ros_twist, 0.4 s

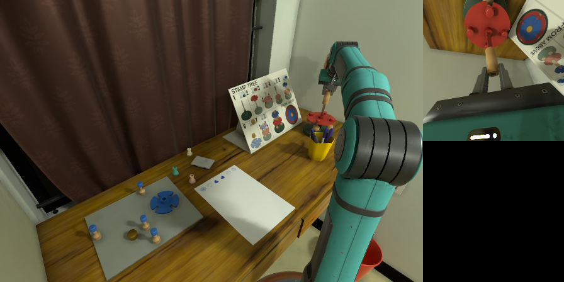R 303 -719 215, 16 -49 -86, 95 31 0, 22. Camera 119 359 617, 52 -64 -56, -79 -61 -4

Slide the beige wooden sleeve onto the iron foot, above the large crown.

twist: {linear: {x: 0.001, y: 0.000, z: -0.049}, angular: {x: 0.00, y: 0.00, z: 0.00}}
gripper: {position: 0.000}
